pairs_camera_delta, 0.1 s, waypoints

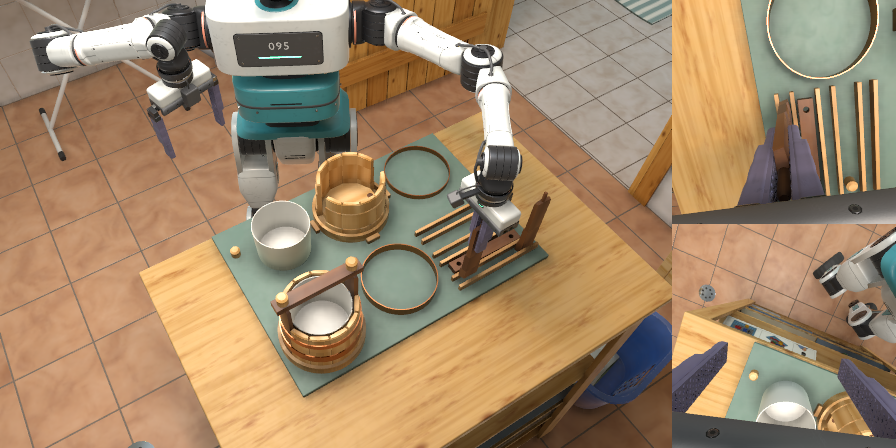R -316 -200 1388, 3 58 81, 71 -58 39, 128. L 305 40 1329, 2 59 81, -51 -69 51, 11. Base. Camera 1282, -2 -58 -81

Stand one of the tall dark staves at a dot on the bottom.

R: position x=+0 y=+0 z=+0 | L: position x=+0 y=-4 z=-5 rotation rx=+0.4 ry=-0.2 rz=+0.1 grip=-11 | base forward=+0 left=+0 turn_left=+0.0
